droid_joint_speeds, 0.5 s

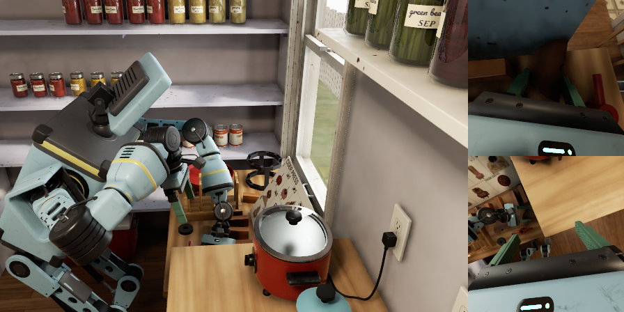R joints 147 53 -81 120 -76 102 -112, 442 -234 370, 26 0 -97, 0 -100 0, 110. L joints 130 -5 -143 77 12 22 -101, 499 -111 17, -10 -64 -76, -98 18 -1, 61. Torso joints 339. Base. Camera 638 -1146 1004, -6 89 -46, 100 8 1

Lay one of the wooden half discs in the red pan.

[0.00, 0.00, 0.00, 0.00, 0.00, 0.00, 0.00, 0.00, 0.20, 0.05, 0.03, 0.16, 0.00, 0.01, 0.09, 0.54, 0.000, 0.000, 0.000, 0.000]
